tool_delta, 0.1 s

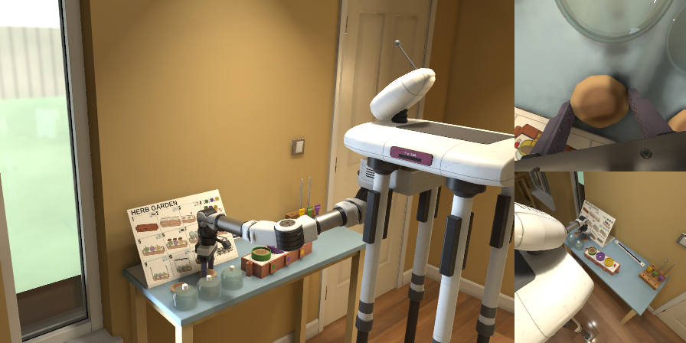R -168 876 1637, 0 100 0, -21 0 -98, 67. Base. Camera 900, 1 28 96, 100 -3 0

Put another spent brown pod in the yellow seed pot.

R514486458500500500490 B500500500
